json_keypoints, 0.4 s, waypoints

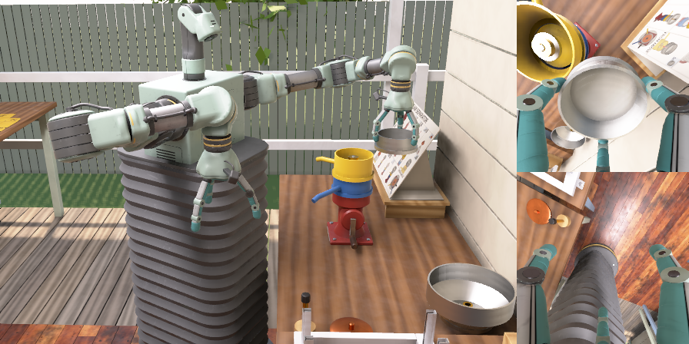R 341 -327 350, 0 0 -100, -90 -44 0, 142, tips 0 -81 147, 70 41 147, -70 41 147. L 497 410 348, 1 0 -100, -17 99 0, 116, tips 0 68 147, 56 -32 147, -57 -32 147. Base. Camera 986 -1193 861, -50 79 -36, 85 53 -1
{"right": {"points": [341.2, -327.0, 469.6, 413.6, -290.9, 349.5, 268.1, -362.4, 349.7], "thumb": [0.0, -80.6, 146.7], "index": [69.9, 40.9, 146.8], "middle": [-69.8, 40.6, 147.1]}, "left": {"points": [496.5, 410.0, 468.1, 485.8, 477.7, 348.3, 508.6, 343.2, 347.9], "thumb": [0.0, 68.2, 147.1], "index": [56.5, -32.3, 146.9], "middle": [-56.7, -32.3, 147.0]}, "base": [0.0, 0.0, 0.000]}

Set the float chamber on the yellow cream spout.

{"right": {"points": [341.3, -327.0, 469.6, 413.5, -291.0, 349.5, 268.5, -362.3, 349.6], "index": [69.8, 41.0, 146.9], "middle": [-69.7, 40.5, 147.2]}, "left": {"points": [419.4, 338.9, 474.2, 409.2, 398.8, 354.2, 429.4, 279.1, 354.1], "thumb": [0.0, 56.5, 148.4], "index": [41.0, -23.7, 147.6], "middle": [-41.5, -22.6, 147.9]}}
